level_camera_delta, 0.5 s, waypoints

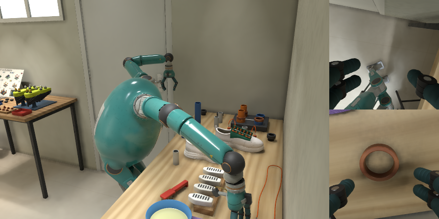R 227 654 690, 14 99 -7, 53 -1 85, 73, tips 0 -46 146, 12 44 147, -12 44 147. L 20 505 1963, 0 100 1, 96 0 -28, 57, tips 0 37 145, 12 -37 146, -12 -36 146. Base. Camera 710, -1 32 95, 100 3 0

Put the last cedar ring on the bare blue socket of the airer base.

R490535500500500500487t500510499i500492499m500492499 L500500500500500500501t500500500i500500500m500500500 B500500500
